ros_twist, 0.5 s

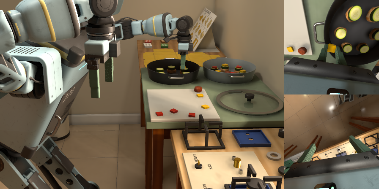R 339 -366 311, 0 0 -100, 0 100 0, 110. L 469 540 97, 0 0 -100, -3 100 0, 25. Base. Camera 606 -1213 629, -18 91 -36, 98 19 0

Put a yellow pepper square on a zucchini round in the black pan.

right_twist: {linear: {x: 0.000, y: 0.000, z: 0.000}, angular: {x: 0.00, y: 0.00, z: 0.00}}
right_gripper: {position: 0.110}
left_twist: {linear: {x: -0.095, y: 0.224, z: -0.002}, angular: {x: -0.02, y: -0.01, z: 0.31}}
left_gripper: {position: 0.024}
cmd_vel: {linear: {x: 0.000, y: 0.000}, angular: {z: 0.000}}
